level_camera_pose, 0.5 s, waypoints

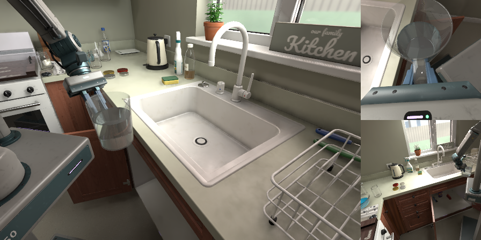R -253 282 512, 44 81 -39, -65 -1 -76, 22. Camera 1318, 0 52 85, 100 0 0
R437571378544581461435499424022

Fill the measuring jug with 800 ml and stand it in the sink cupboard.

R437575378545580461435499424000
